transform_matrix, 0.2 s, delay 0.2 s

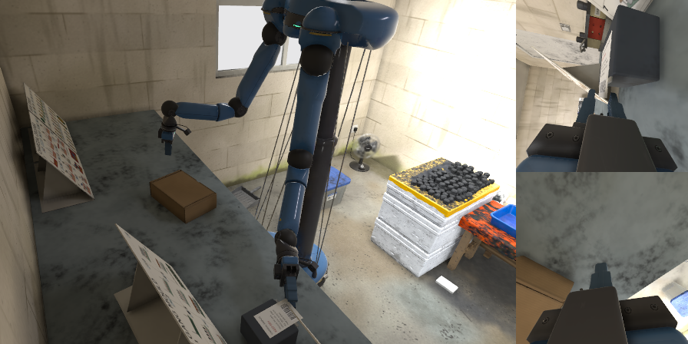R 577 -175 946, 9 -7 -99, -26 -96 4, 0. L 306 727 919, 27 95 -13, -3 -13 -99, 26. Base. Camera 648 1290 1739, -29 -80 -52, -95 30 8
right matrix: 0.960 -0.264 0.090 0.577 -0.259 -0.964 -0.066 -0.175 0.104 0.040 -0.994 0.946; gripper: 0.000
left matrix: 0.961 -0.034 0.274 0.306 -0.276 -0.129 0.952 0.727 0.003 -0.991 -0.133 0.919; gripper: 0.026
base: 0.000 0.000 0.000

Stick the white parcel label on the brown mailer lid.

right matrix: 0.960 -0.264 0.090 0.577 -0.259 -0.964 -0.066 -0.176 0.104 0.040 -0.994 0.946
left matrix: 0.961 -0.035 0.274 0.308 -0.276 -0.134 0.952 0.733 0.004 -0.990 -0.139 0.917; gripper: 0.000
